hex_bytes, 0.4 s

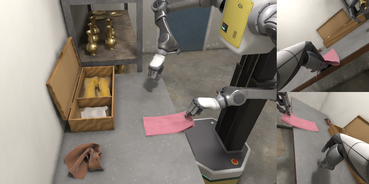R 103 660 966, -3 100 -7, -57 -7 -82, 21, tips 14 25 134, 16 77 135, 7 47 80, -11 43 72. L 247 693 703, -54 84 -7, 83 54 11, 0, tips 17 -43 135, 18 -59 137, 7 -48 69, -11 -45 61. Base. Camera 742, 0 61 79, 100 0 0

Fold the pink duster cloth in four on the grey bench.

800800800800800800CBE8008008008008008008008008008008008008027DD6B76BF7FD7FAFFF8008008008008008008007F37FA7F97F27FB800800800
